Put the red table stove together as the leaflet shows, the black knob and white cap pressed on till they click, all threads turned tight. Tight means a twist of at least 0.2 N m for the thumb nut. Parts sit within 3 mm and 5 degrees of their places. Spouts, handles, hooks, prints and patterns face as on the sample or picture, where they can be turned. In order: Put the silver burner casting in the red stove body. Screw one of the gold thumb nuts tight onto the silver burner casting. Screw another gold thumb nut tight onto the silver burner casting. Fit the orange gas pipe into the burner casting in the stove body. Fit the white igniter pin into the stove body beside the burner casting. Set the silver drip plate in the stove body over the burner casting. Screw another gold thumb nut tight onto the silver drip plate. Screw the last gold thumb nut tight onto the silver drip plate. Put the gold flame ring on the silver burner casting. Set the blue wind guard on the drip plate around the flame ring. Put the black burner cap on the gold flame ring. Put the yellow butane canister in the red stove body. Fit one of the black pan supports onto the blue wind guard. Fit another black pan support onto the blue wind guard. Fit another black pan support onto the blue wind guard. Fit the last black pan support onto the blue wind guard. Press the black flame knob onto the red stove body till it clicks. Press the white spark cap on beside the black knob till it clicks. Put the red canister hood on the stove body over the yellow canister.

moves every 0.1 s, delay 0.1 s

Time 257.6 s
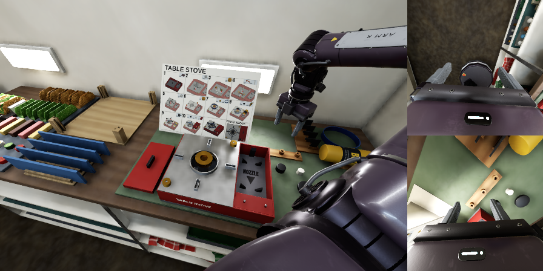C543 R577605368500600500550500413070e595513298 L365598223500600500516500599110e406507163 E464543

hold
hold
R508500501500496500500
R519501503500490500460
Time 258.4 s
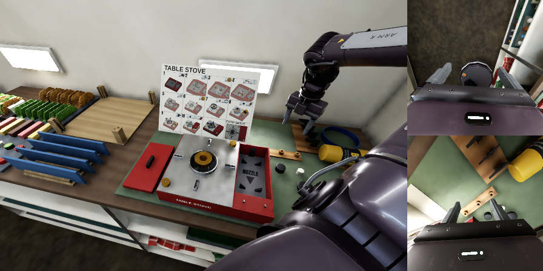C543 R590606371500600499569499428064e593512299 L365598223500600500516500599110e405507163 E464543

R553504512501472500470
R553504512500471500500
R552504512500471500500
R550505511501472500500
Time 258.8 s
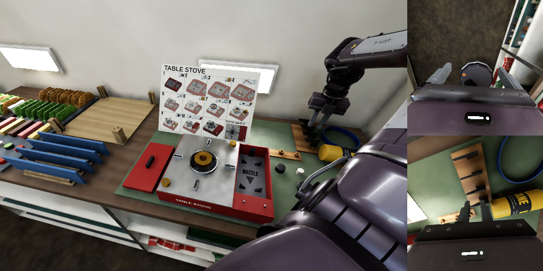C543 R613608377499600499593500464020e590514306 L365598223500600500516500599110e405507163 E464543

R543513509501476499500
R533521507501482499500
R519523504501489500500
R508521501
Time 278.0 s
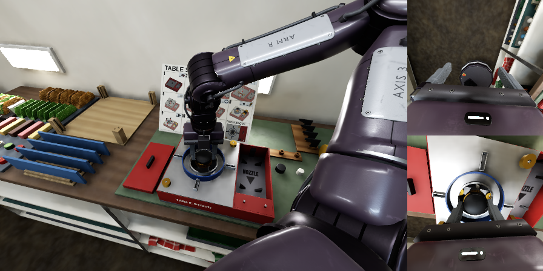C543 R500608336500600500600500503062e567509318 L365598223500600500516500599110e406507163 E464543

hold
R501493499
R502484499
R506477500500499500500
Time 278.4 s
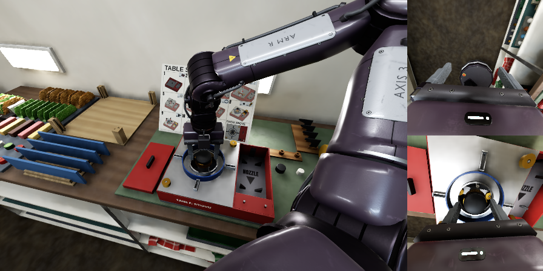C543 R500607336500600500600500503068e567508318 L365598223500600500516500599110e406507163 E464543

R511473501500497500500
R526480503500493500500
R542492505500489500500
R552500506500487500500e537508478
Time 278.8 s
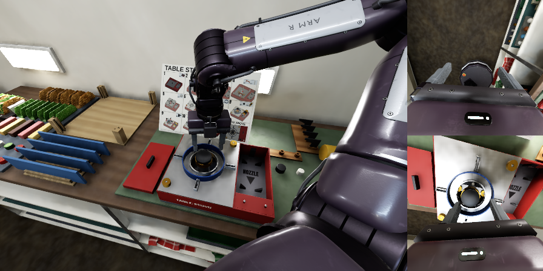C543 R506597337500600500600500509068e575507312 L365598223500600500516500599110e406507163 E464543

R556503506500485500520e533501470
R556503506500485499500e528498467
R556504506500485499500e524500468
R557504506501484499500e522501467
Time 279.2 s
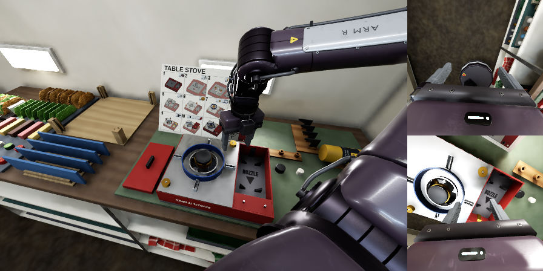C543 R528598339500600500595500530068e590509300 L365598223500600500516500599110e405507163 E464543

R557504506501484500500e517499467
R558503507500485500500
R558503507500485499500
R557503506501485499500
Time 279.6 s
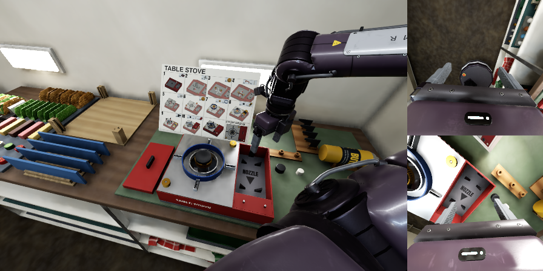C543 R553600342499600500586501551088e598509286 L365598223500600500516500599110e405507163 E464543

R557503506501485499500e504499482
R557503506500485499500e508507488
R556504506500485499500e506506493
R556504506500484500500e501500496
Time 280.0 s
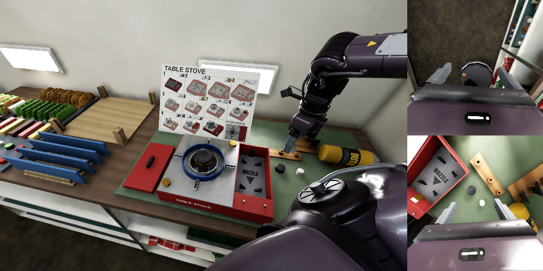C543 R578601345500600500572500570088e601509277 L365598223500600500516500599110e405507163 E464543

R556503506500484499500
R555503506501484499500
R555503506501485500500
R556503506500485500500
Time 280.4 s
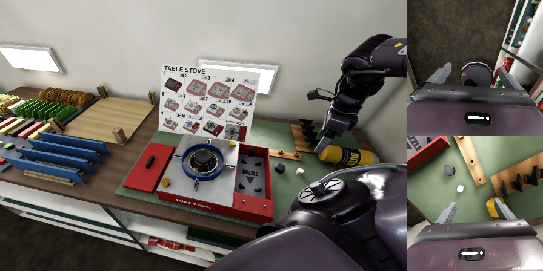C543 R602603348500600500553500585088e600509276 L365598223500600500516500599110e405507163 E464543

R556504506500484499500
R552505506500485499500
R548505505501487500500
R534510503501491500500
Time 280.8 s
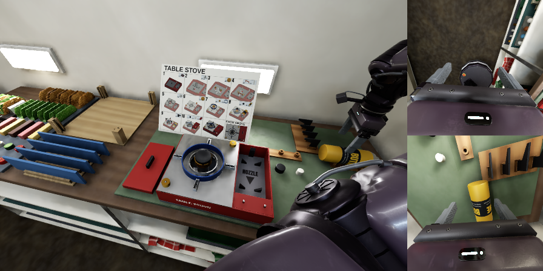C543 R626605351500600500532500595088e598509284 L365598223500600500516500599110e405507163 E464543

R518515501500495499500
R506512499500498499500
R501504499
hold
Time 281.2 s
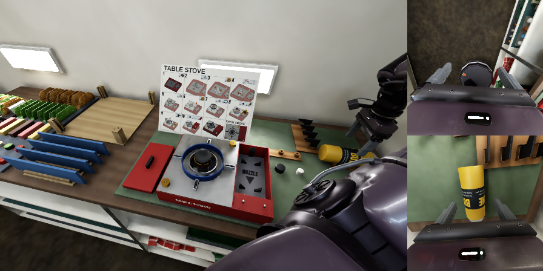C543 R636610352500600500523500597088e599513289 L365598223500600500516500599110e405507163 E464543

hold
R499505498498500500500
R499512497496499501500
R499517498
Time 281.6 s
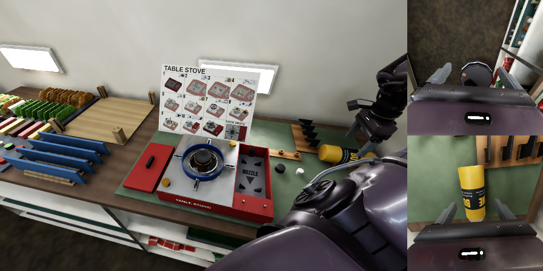C543 R636611352500600499523501597088e599513290 L365598223500600500516500599110e405507163 E464543

R499519498499500501500
R499520497
R500519498
R499515498
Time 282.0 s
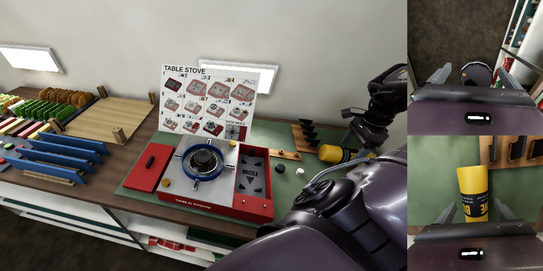C543 R636620352498600496522504597088e601518293 L365598223500600500516500599110e405507163 E464543

R499510499
R500505499
hold
hold
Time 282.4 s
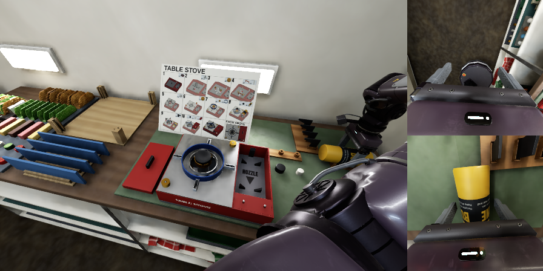C543 R636625352498600496522504597088e602520294 L365598223500600499516500599110e405507163 E464543

hold
R499499498500500500460
R499499498500500500460
R500499499500500500460
R500498499500500500460
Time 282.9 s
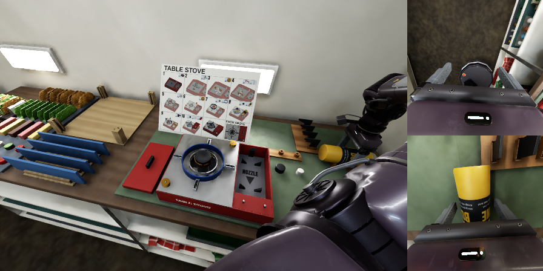C543 R635625351498600496522505597084e602520294 L365598223500600500516500599110e405507163 E464543

R500499499500500500460
R500499499500500500490
R500499499500500499490
R500499499500500499490
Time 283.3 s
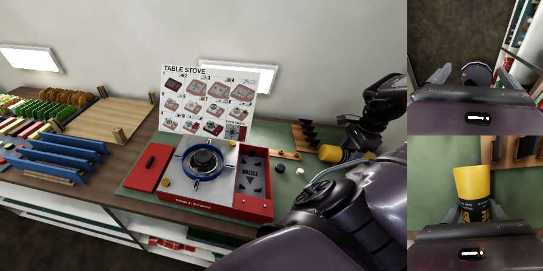C543 R636625351498600495522505597065e602520294 L365598223500600500516500599110e405507163 E464543

R500499499500500500500
hold
hold
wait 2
R500491499
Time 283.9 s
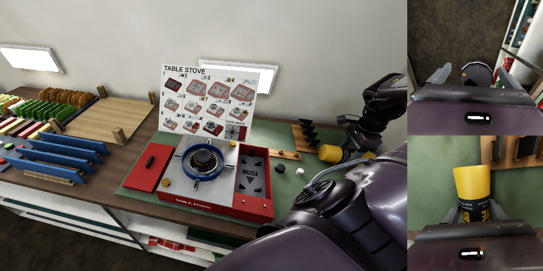C543 R636625351499600495522505597065e602520294 L365598223500600500516500599110e405507163 E464543

R500484499
R500478499
R499476498
R498476498500501500500
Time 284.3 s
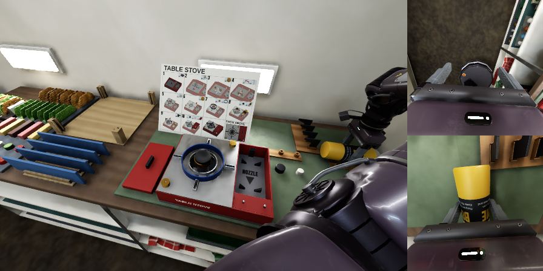C543 R635620351499600495522505597065e600517293 L365598223500600499516501599110e405507163 E464543

R495477498500502500500
R489479497500506500500
R480482495501510499500
R467487493501516499500
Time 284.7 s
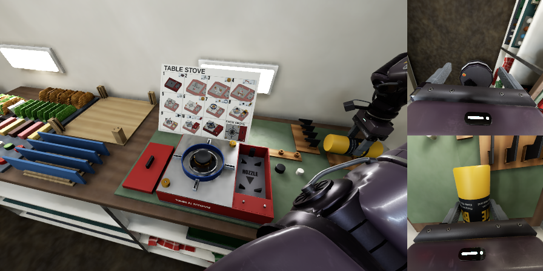C543 R633611351499600495527505596065e598512290 L365598223500600499516500599110e405507163 E464543

R455491491500521499500
R450492490500524499500
R448492490501525499500e508503479
R448493490501525500500
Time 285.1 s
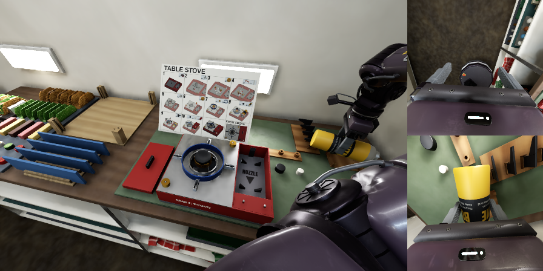C543 R615607348500600496554503584065e599509281 L365598223500600499516500599110e405507163 E464543

R448492490501525500500
R448492490500525500500
R448493490500525500500
R448494490500525499500
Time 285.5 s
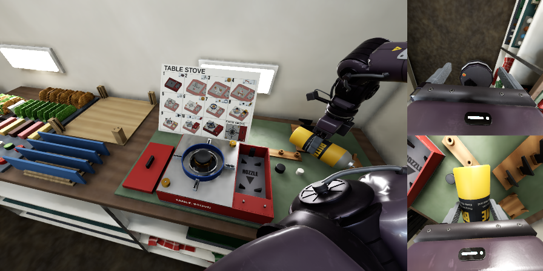C543 R595604344500600498579501561065e602511274 L365598223500600499516501599110e405507163 E464543

R449493491501525499500
R449493491501525500500e498500510
R448493490501526501500e495497514
R448493489500526501500e491494518
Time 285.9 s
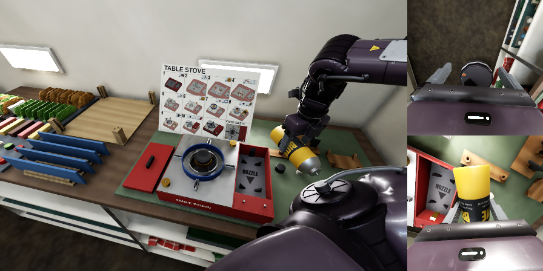C543 R569602340501600500597499523065e603513277 L365598223500600499516501599110e405507163 E464543

R450494491500524500500e491494522
R457500492500521500500e488493522
R466506493501517501500e489496520
R480513495500510501500e494502518
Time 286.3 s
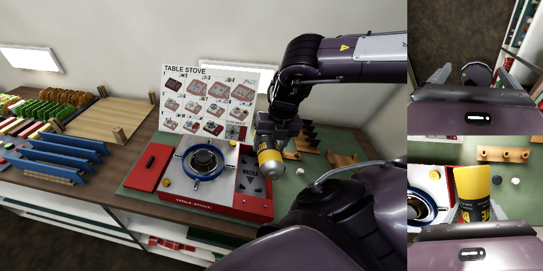C543 R548600337501600500599499487065e599511286 L365598223500600500516500599110e406507163 E464543

R492516498500504501500e498506515
R498511500e499504509
R500503499500501500500e499501504
Re499500501
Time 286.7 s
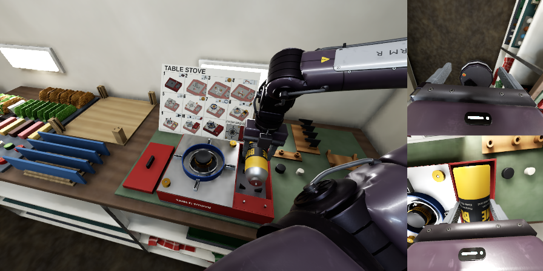C543 R542606336500600501597500477065e598512291 L365598223500600500516500599110e405507163 E464543

hold
hold
hold
R502499500
